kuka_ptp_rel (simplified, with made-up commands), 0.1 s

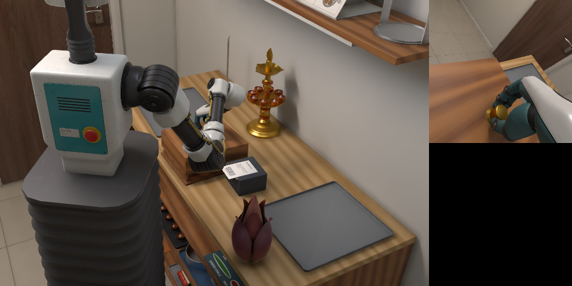R joints 18 20 95 55 -90 -56, 481 -240 918, 4 4 -100, 43 90 5, 14, tips 15 33 124, 24 62 125, 6 62 125, -10 43 56, -22 42 51. Torso joints 447. Base. Camera -1080 -462 1924, 83 10 -56, 13 -99 2

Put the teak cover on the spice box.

PTP_REL {A1 -0.43, A2 0.04, A3 0.25, A4 0.03, A5 0.21, A6 -0.04}
GRIP(0.1)
